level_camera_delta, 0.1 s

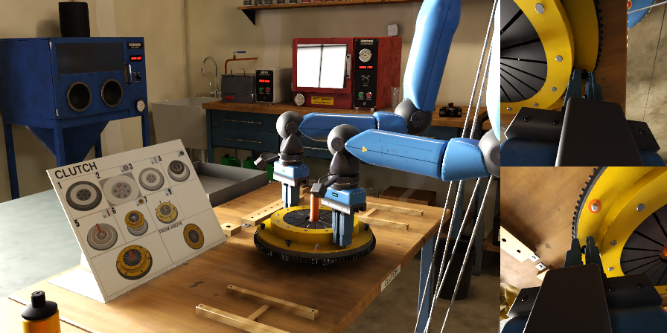R 104 440 1381, 1 100 0, 53 0 -85, 11. L 203 439 1142, 0 100 0, 54 0 -84, 11. Base. Camera 1343, 0 23 97, 100 1 0

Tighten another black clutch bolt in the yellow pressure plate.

R498500498499511501515 L499500500500512500515 B500500500
